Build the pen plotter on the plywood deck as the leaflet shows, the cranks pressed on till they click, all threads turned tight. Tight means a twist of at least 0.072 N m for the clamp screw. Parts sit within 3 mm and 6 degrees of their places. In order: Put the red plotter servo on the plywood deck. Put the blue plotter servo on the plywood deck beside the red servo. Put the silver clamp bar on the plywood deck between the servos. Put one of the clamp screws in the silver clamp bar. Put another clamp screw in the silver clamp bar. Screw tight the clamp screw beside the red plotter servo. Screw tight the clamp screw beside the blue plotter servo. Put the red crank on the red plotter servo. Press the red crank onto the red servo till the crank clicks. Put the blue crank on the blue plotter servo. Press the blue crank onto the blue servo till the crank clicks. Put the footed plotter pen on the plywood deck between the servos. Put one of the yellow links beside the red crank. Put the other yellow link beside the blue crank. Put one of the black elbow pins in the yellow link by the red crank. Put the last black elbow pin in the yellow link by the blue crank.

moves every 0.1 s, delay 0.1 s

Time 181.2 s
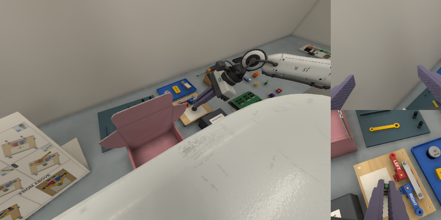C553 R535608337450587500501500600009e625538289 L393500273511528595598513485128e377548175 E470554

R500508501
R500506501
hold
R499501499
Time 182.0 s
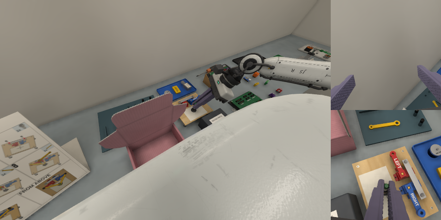C553 R535610338450586500501500600009e625538290 L393500273511528595598513485128e377548175 E470554

hold
R500500500
R500498500
R500491500
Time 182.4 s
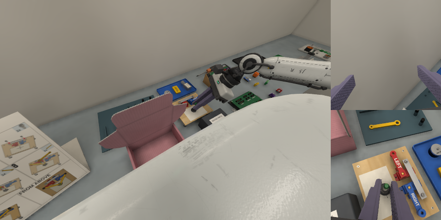C553 R535609337450586500501501600019e625538290 L393500273511528595598513485128e377548175 E470554

R500483500
R497478501500500499500
R490478502500499497525
R475483505500496495500
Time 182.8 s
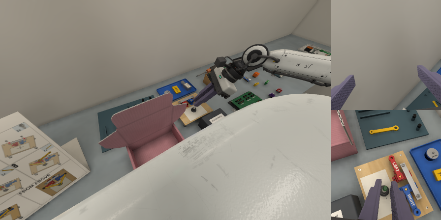C553 R533601338451587500500500600019e624538292 L393500273511528595598513485128e377548175 E470554

R461489508500494493540
R453494510501493492540
R451497509501492492540
R451500507501491493540e449484550
